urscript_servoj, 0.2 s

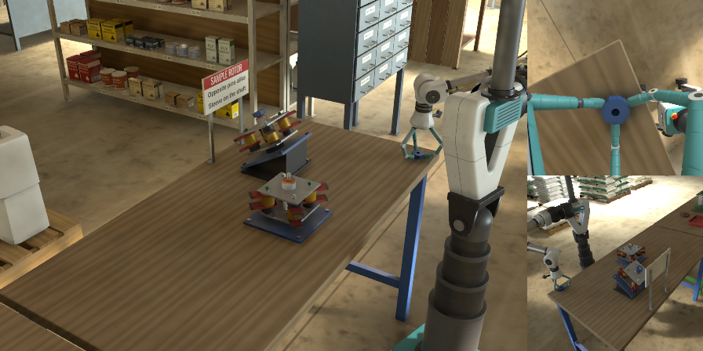R joints 77 78 -96 123 74 -74 -93, 447 -395 -15, 0 0 -100, -77 64 0, 39, tips 0 -25 166, 24 14 167, -22 13 167. Torso joints 333. Base. Camera -650 1309 988, 66 -58 -48, -66 -75 -1
servoj([1.3425, 1.3587, -1.6792, 2.1394, 1.2997, -1.2862, -1.6210])
rq_move(199)
set_thumb([0.000, -0.025, 0.166])
set_index([0.024, 0.014, 0.167])
set_middle([-0.022, 0.013, 0.167])
set_torso([0.333])
set_base([0.000, 0.000, 0.0000])

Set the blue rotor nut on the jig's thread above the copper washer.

servoj([1.3572, 1.3559, -1.6664, 2.1626, 1.3126, -1.3131, -1.6057])
rq_move(221)
set_thumb([0.000, -0.011, 0.160])
set_index([0.005, 0.003, 0.158])
set_middle([-0.007, 0.004, 0.159])
set_base([0.000, 0.000, -0.0003])
